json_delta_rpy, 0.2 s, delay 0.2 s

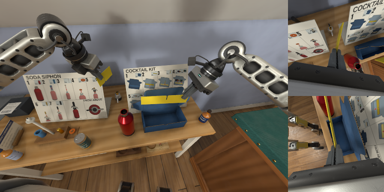R 440 -137 258, -8 43 -90, 98 18 0, 2. L 466 256 311, 36 -9 -93, -26 -97 0, 2. Base. Camera 120 9 567, 69 8 -72, 11 -99 0

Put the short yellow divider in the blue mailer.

{"right": {"position": {"x": 0.5, "y": -6.2, "z": -8.0}, "rotation": {"roll": -0.4, "pitch": 0.0, "yaw": 1.0}, "grip": 0.00}, "left": {"grip": 0.00}}
